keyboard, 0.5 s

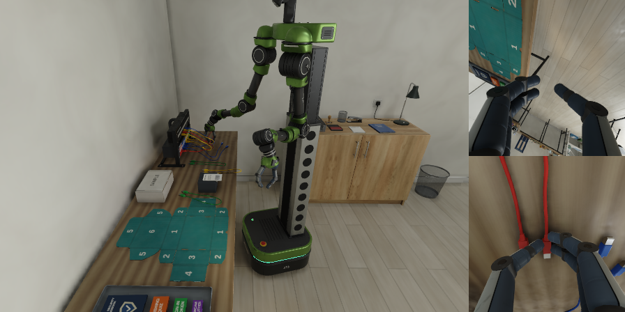R -211 907 2020, 3 100 -8, 100 -3 -6, 7, tips 0 -13 145, 12 10 147, -12 12 147. L 144 714 1056, -24 88 -41, 93 33 16, 22, tips 0 20 146, 12 -19 147, -12 -19 147. Base. Camera 1706, 0 46 89, 100 1 0

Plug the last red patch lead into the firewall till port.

R> d1 r48 w1 k3 e1 j1 x7 L> x1
